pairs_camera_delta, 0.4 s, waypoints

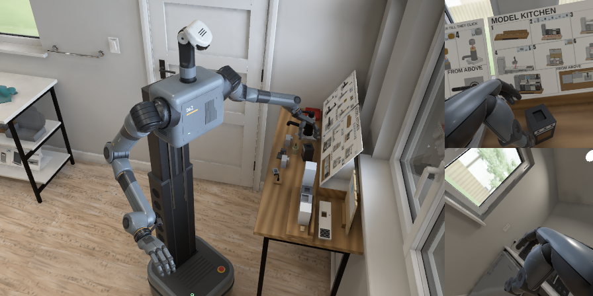R -196 427 1359, 41 91 -3, 42 -21 -88, 63, tips 17 7 124, 27 86 125, 6 86 125, -16 86 121. L 487 -65 2193, 3 99 17, -100 3 -3, 73, tips 17 -2 124, 28 -92 125, 6 -91 124, -17 -92 121. Base. Camera 2240, 2 -80 -61

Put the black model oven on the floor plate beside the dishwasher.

R: position x=+0 y=+0 z=+0 grip=-1 thumb thumb_x=+0 thumb_y=+0 thumb_z=+0 index index_x=+0 index_y=+0 index_z=+0 middle middle_x=+0 middle_y=+0 middle_z=+0 ring ring_x=+0 ring_y=+0 ring_z=+0 | L: position x=+2 y=+68 z=-10 rotation rx=+0.0 ry=-0.4 rz=-0.3 grip=-1 thumb thumb_x=+0 thumb_y=+0 thumb_z=+0 index index_x=+0 index_y=+0 index_z=+0 middle middle_x=+0 middle_y=-1 middle_z=+0 ring ring_x=+0 ring_y=+0 ring_z=+0 | base forward=+0 left=+0 turn_left=+0.0
